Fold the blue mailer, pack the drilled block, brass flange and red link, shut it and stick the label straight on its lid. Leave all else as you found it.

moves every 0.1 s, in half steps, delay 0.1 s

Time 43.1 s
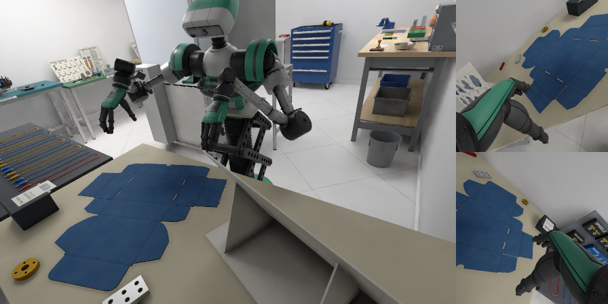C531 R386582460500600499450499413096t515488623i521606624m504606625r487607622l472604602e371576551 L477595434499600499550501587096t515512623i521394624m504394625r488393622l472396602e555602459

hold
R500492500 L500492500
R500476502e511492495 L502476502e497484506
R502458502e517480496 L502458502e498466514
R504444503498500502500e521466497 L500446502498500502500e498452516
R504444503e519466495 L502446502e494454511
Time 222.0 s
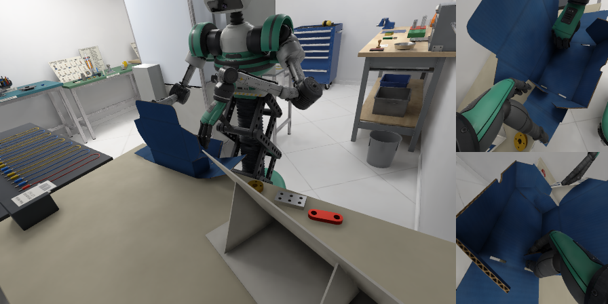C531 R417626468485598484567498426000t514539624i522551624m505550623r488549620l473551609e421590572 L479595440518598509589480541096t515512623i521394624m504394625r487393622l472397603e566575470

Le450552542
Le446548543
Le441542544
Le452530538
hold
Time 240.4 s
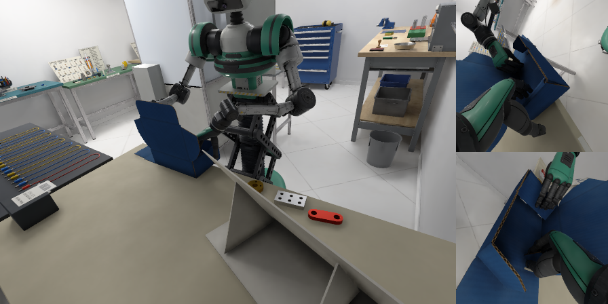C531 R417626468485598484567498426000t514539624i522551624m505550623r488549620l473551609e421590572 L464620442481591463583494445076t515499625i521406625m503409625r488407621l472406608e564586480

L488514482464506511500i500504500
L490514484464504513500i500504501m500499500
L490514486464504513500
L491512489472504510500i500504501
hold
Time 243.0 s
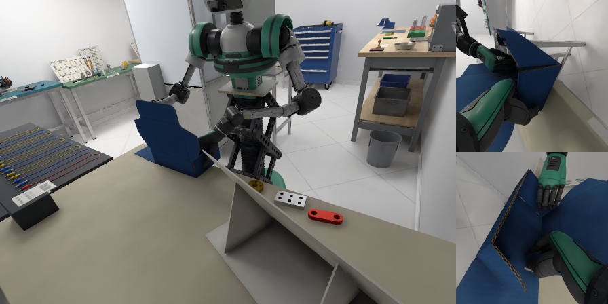C531 R417626468485598484567498426000t514539624i522551624m505550623r488549620l473551609e421590572 L462622436468570436581485443018t519456621i521420625m504425625r487428621l472424609e571588484

L508504489t500482490r500499501
hold
hold
Lt500484491i500519497m500512497r500499500
hold
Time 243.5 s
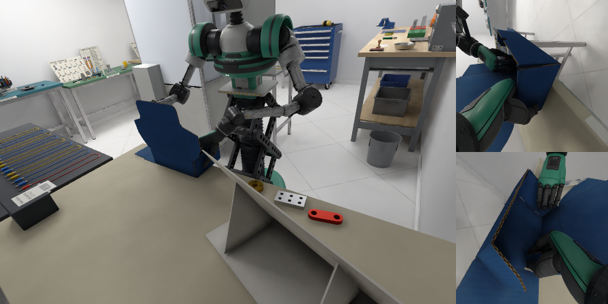C531 R417626468485598484567498426000t514539624i522551624m505551623r488549620l473551609e421590572 L462622436467570436581485443017t519454621i521419625m504424625r487429622l472426609e572588484

hold
hold
Lt500484492r500501500
hold
hold
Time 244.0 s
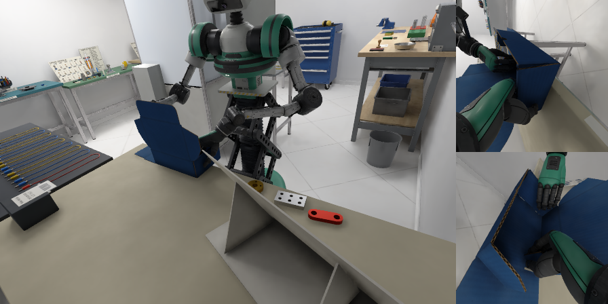C531 R417626468485598484567498426000t514539624i522551624m505551623r488549620l473551609e421590572 L463622436467570436581485443016t519454620i521420625m503425624r487429622l472426609e572588484

Lt501485492r500499500
hold
hold
Lr500501500
hold
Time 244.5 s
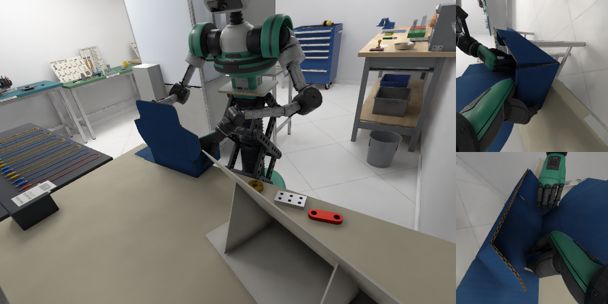C531 R417626468485598484567498426000t514539624i522551624m505551623r488549620l473551609e421590572 L463622436467570436581485443014t519453620i521421625m503426624r487428622l472426609e572588484

hold
Lt501486493m501510497r500499500
hold
hold
Lr500501500
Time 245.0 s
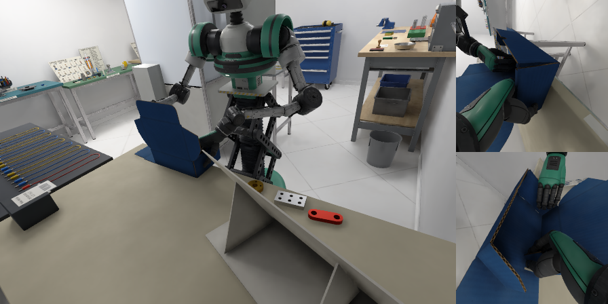C531 R417626468485598484567498426000t514539624i522551624m505551623r488549620l473551609e421590572 L463622436468570436581485443012t520452620i521422625m504427624r487428622l472426609e572588484

Li499515498
hold
Lt501486493i499516497m500511497r500502500l500501500
L505502491
L510502489r500501500
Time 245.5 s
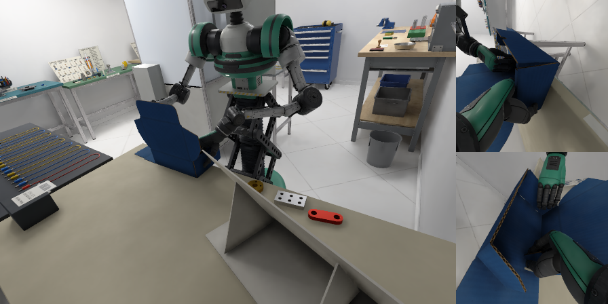C531 R417626468485598484567498426000t514539624i522551624m505551623r488549620l473551609e421590572 L463622436468570436581485443011t519452620i521423625m503428624r487430622l472426609e572588484

L510502487m501511497
Ll500501500
Lm501512496r500502499
hold
hold
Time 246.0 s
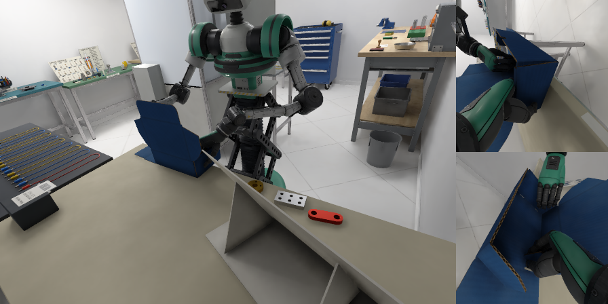C531 R418626468486598484567498426000t514539624i522551624m505551623r488549620l473551609e421590572 L464622436468570436580485443008t519450619i521424625m504428623r487431621l472427609e573588484

Lr501503499
Lr501504499
Lt502489495
hold
Lm501511497l500501500
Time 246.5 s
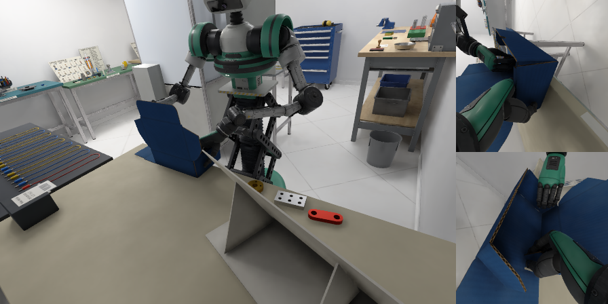C531 R418626468486598484567498426000t514539624i522551624m505551623r488549620l473551609e421590572 L464622435468570436581484443005t519449619i521427625m504430623r488432621l472427609e573587484

Lt502489494
Lm500511497l500501500
R499532506t502517494i499492497m500497499r500499500 Lt502491496
R499530506t500502500i500499500m500499500r500499500 L501506492t502493497i500508499l500501500
R499528506t500499500i500501500m500501500r500501500l500501500 L499508494t502494497i500507499m500510497
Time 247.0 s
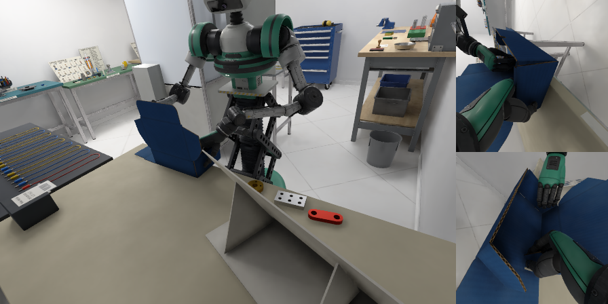C531 R418626468485598484567498426000t514538624i522552624m504551624r488549621l473551609e421590572 L464622435468570436581484443004t520449620i520428624m504431623r488432621l472428609e573587484

R499526506t500499500i500502500m500502500r500502500l500502500 L497510495
R499520506t500499499i500503500m500503500r500503500l500503500 L497512495t502494497l500501500
R499512504t501498500i501504501m500503500r500503500l500503500 L494512497i500505499m501508497r499501500
R499502504t501492500i501511501m500510500r500511500l500510500 L494512497t502492497i500504500
R498494502t502485500i500516501m500515501r500516501l499514501 Li500502500m501506498r500500501
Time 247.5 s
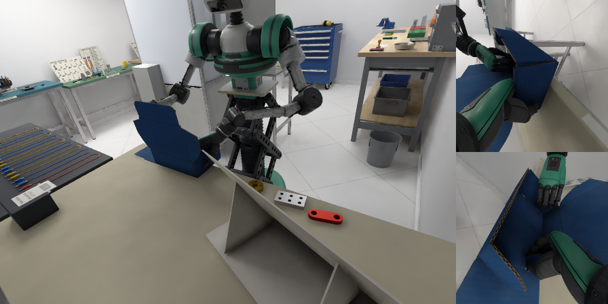C531 R418627468485598485568499426004t514535624i522553624m504554624r488553621l473555609e421590572 L463623436468570436581484443004t520452621i521431624m504434622r488434620l472430609e572588484

R498478502502502500500t501480500i500523501m500513501r500520501l498519501 L498512498t502490496
R493456505502508498500t500483500i499524500m500515501r500519501l499516501 L500518500t501489495i500502500r500501500l501501500
R488442511502512498500t500484500i499519500m500516501r500514501l499521499 L500522500
R486438514502512498500t500485500i500516500m500517501r499518500l500518498 L500526500
R485442518503514496500t500484501i500511501m500519501r499519499l501517496 L500530500t502489495e494510511
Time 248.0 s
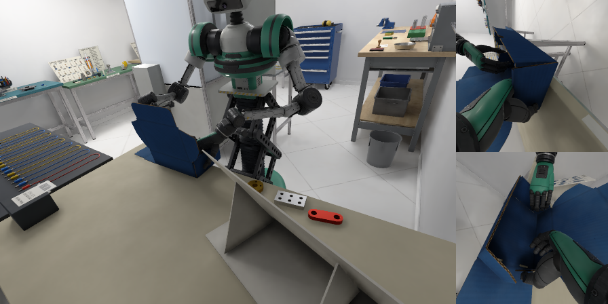C531 R416617471485598488563500422058t515509624i521586625m504579625r488581622l471585610e419589573 L463623435468570436581485443004t520452621i520431625m504434622r487435621l473430609e572588485

R484448526501516492500t500484500i500514501m500521500r500519499l501514495 L500532500t498487494i500506498m500502502
R482460544500516486500t500487498i500511500m500518499r500515500l500511495 L500534500r500501500
R480474572497520477500i500507499m500511499r500509500l500507496 Li500506498l500501500
R478486590494522473500i500504499r500505500e513518597
R476490598494522471500e524516604
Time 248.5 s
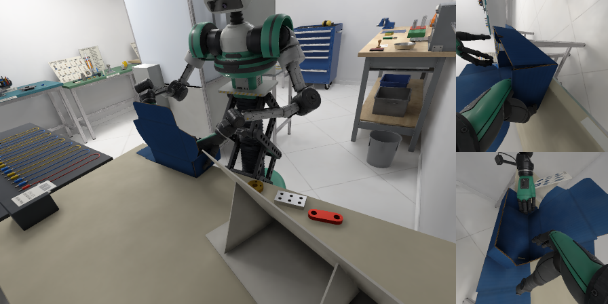C531 R412605484495599487550491414096t515489623i521604625m504605625r487606622l472603603e416589583 L463624436468571437581485443005t517452621i520432624m504433624r487435621l473431609e571589485

R481494580495518477500
R488498541498510488500
hold
hold
hold
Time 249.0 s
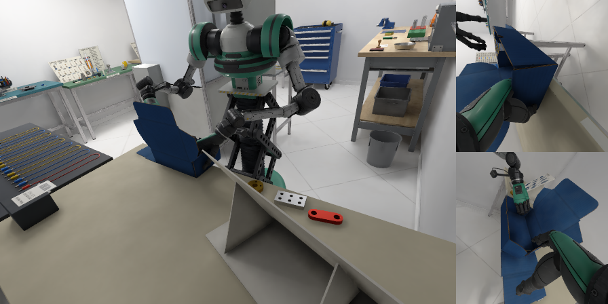C531 R410604498507598483539482410096t515488623i521604625m504606625r487607622l472604602e421591600 L463624436468571437581486443005t516452621i520432624m504433625r487435621l473431609e571589485

hold
hold
R499504496
R499504494
hold
R497502495
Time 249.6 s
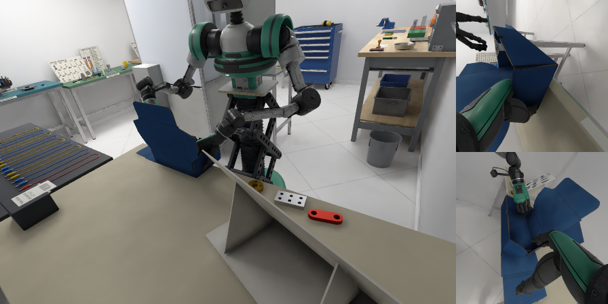C531 R410604498507598483539482410096t515488623i521604625m504606625r487607622l472604602e421591599 L463624436468571437581486443005t516452621i520432624m504433625r487435621l473431609e571589485

hold
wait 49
R501512524492514497500 L500522498t501491496i500504499m500502499
R503524551484528496500 L500514498t500498499i500501500m500501500r500501500
R507530568480532495500 L500508498t500501500i500499500m500499500r500499500l500499500
R507528568480532495500 L500502498t500501500i500499500m500498500r500498500l500498500
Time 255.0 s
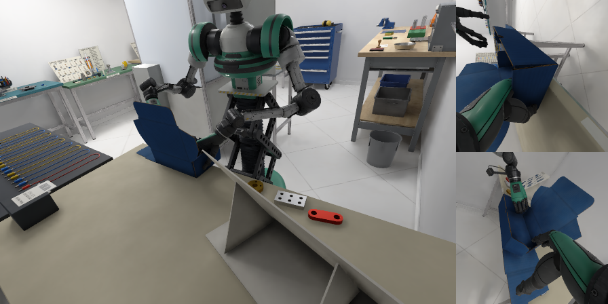C531 R410606503506597477530476407096t515488623i521604625m504606625r487607622l472604602e427593608 L463624436469571437581485443006t516453621i520431624m504433624r487435621l473431609e571589485

R507528568482534498500e616504581 L500500498t500502500i500498500m500498500r500497500l500497500
R507530568482534498500e624496567 L500498498t500502500i500497500m500497500r500497500l500497500
R511536564482530498500e623486557 Lt499512501i500493500m500493500r500493500l500493500
R516546561484524498500e613476546 L500496500t499524503i500487501m500488501r500488500l500491500
R527568550490516499500 L500488500t499529503i501482501m500484501r500487501l500485500
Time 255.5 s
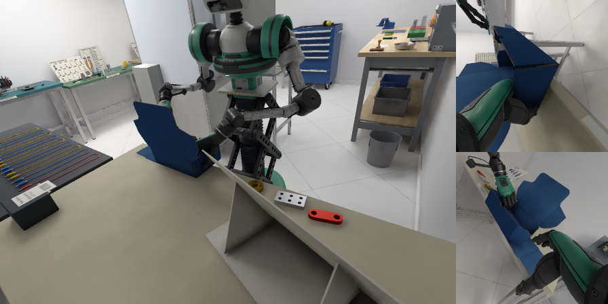C531 R412614519500591459501459409096t515488623i521604625m504606625r487607622l472604602e457592628 L463623435469570436581484443015t516458622i520427624m504428625r487430621l473427609e571589485

R535588539496508499500e556468534 L500476500500500500500t499527501i501483500m500483500r500485501l500484499
R529596522498506500500e523476525 L501464506508500497500t500518500i501489500m500490500l500490499
R517594510496506499500e509492507 L502454512517498494500i500496500m500497500r500495500l500498500
R508590499494508501500e496504497 L504448517523498491500t500504500i500501500m500502500
R503586494494508501500e494514487 L505446519528498490500i500504500m500503500
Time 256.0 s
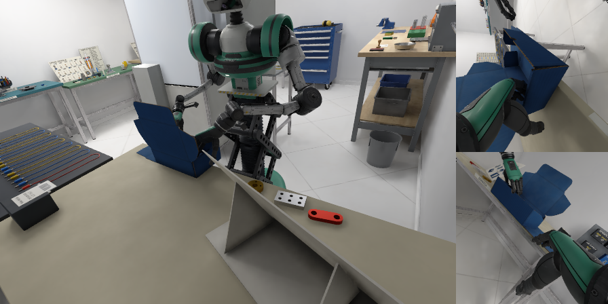C531 R418635528496588453492453412096t515488623i521604625m504606625r487607622l472604602e471587635 L463616437470574440581486443071t515493625i521405625m504409625r487411622l472408608e571587483

R494576485496506499500e494524471 L505444521530498490500i500504500
R483560474498504500500e492532458 L501448522532498490500i500504500
R477536464e479528461 L480466530532498488500i500503500
R473518460e470524468 L457488534532496484500
R469504459e468520471 L442496539535494483500
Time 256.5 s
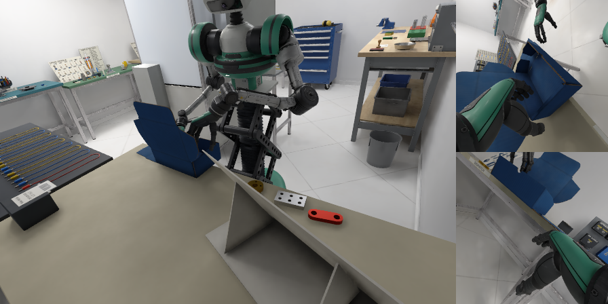C531 R416653522494587450488450414096t515488623i521604625m504606625r487607622l472604602e468593628 L463604444479590461581494441068t515494625i521411625m504412625r487411622l472409609e564583477

R471500464e469516474 L442502540535494483500
R481498475e480510485 L446506537530496484500
Re493504495 L455514532526496487500
L473538521517498492500
L491562507
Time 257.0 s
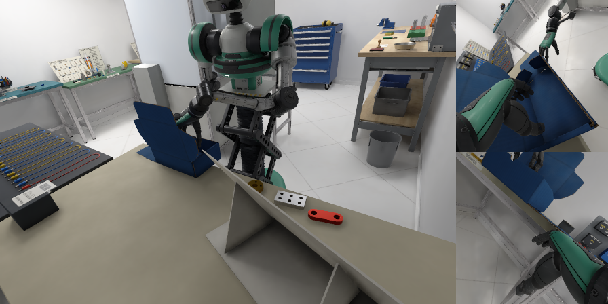C531 R410653515494587451488450414096t515488623i521604625m504606625r487607622l472604602e461596622 L450606454494599488583498444068t515494625i521411625m504412625r487411622l472409609e544581475

L500578500
L502576500
L502556500
L500534500
L500520500
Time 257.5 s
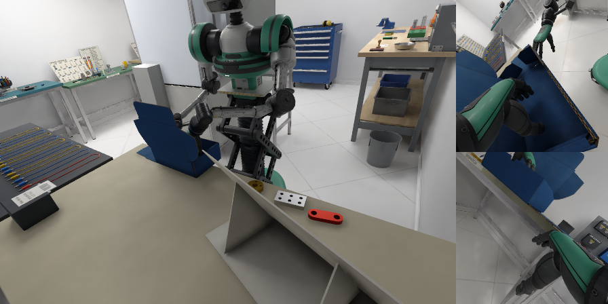C531 R410653515494587451488450414096t515488623i521604625m504606625r487607622l472604602e461596622 L449623455495599491583499444068t515494625i521411625m504412625r487411622l472409609e543585479

L500520500
L500520500
R502496500 L500518500
R505480497499498496500 L502516500
R505462495499496492500
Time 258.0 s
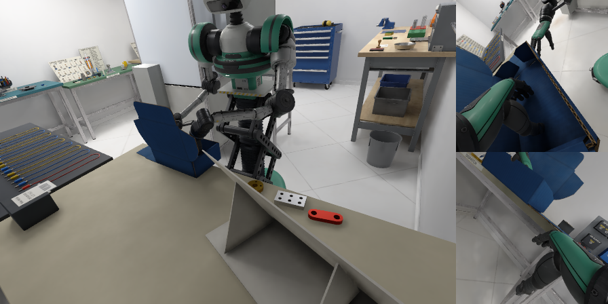C531 R410653515494587451488450414096t515488623i521604625m504606625r487607622l472604602e462596623 L448627455494599491583500444067t515494625i521412625m504412625r487411622l472409609e543586480

R501450494499492490500
R495448495501488492500
R488448498501486492500
R484446498501484494500
R489448488501480494500m500503499 Li501499501
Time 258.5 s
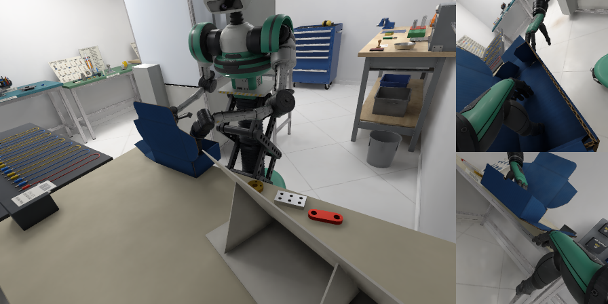C531 R411641515504587451492451413096t515488623i521604625m504604626r487607622l472604602e455594626 L448627456494599491583500444067t515495624i521412625m504412625r487411622l472409609e543586480

R501452478503476492500
R504452474503476494500m500505498
R504446474503478496500i501506498m501504499
R501442476502480498500i502510497 Li501493500
R499440476500482500500i503512496m502506499 Li502490501
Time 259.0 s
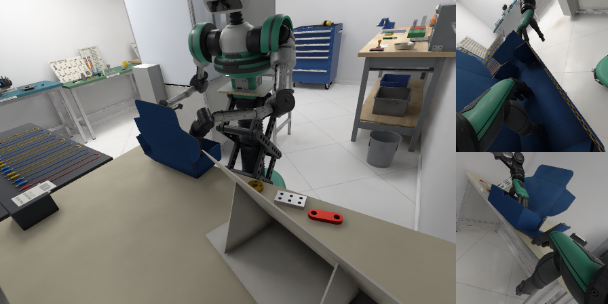C531 R410629511517588455505454411096t515488623i519598627m503604626r487607622l472604602e442592624 L448625455492599492583502444064t515495624i520419625m504412625r487411622l472409609e544586480

R502440474500482502500i503514495 Li503486501
R502446474503482505500i503511496m501502499 Li502491500
R506452471503484506500m500498500
R511456467503484506500i502508497 Lt500497500i500498500m500501500
R513460465503482508500i501504498 Lt500492500i500502500m500502500
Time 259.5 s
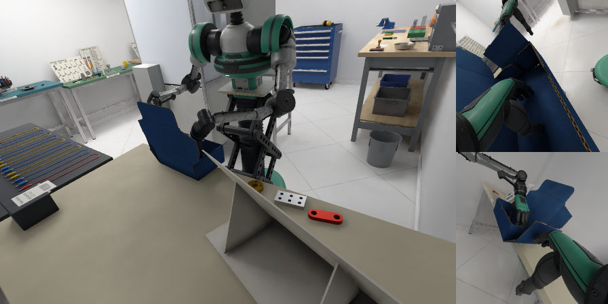C531 R411615505521590461520457412096t515488623i522609623m505608624r487607622l472604602e430590619 L449627455493599492583501444068t515495625i521411626m504412625r487411622l472409609e544586480

R515464462505480511500i500502499 Lt500488500i500505500m500504500
R520470456504478513500i500501500 Lt500492500m500502500
R522476455506476515500i499502499 Lt500499500
R522488455510474514500i499501499 Lt500504500i500502500m500499500
R522500455513472512500i499500500 Lt500505500i500501500
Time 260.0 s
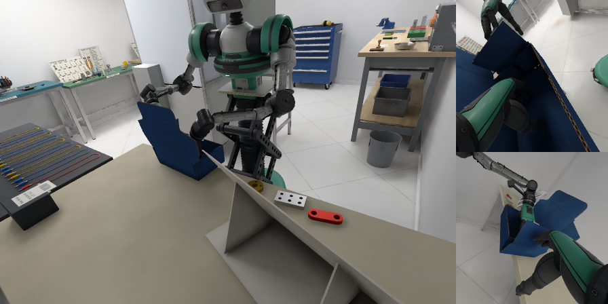C531 R415606496518593469541464416096t515488623i522609623m504607625r487607622l472604602e418587608 L448627456493599492583501444055t515485625i521414626m504415625r487411622l472409609e543586480

R522514459514470512500 Lt500506500m500498500
R519522466516470512500i500499501 Lt500506500i500499500
R511516479511480508500i500497501 Lt500506500
Ri501497502m500500501
hold
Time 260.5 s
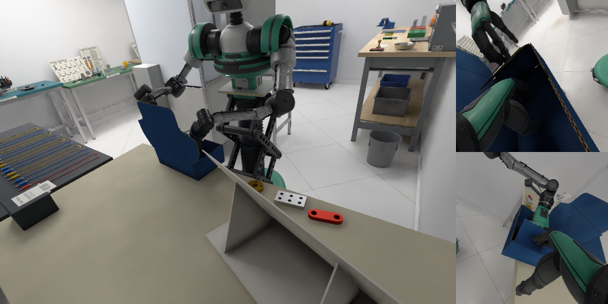C531 R420609487514598484563479425096t515488623i521607624m504606625r487607622l472604602e412585591 L448627456494599491583500444061t515489624i521413625m504413625r487411622l472409609e543586480

Lt500504500
R500506498
Rm501502500
hold
hold
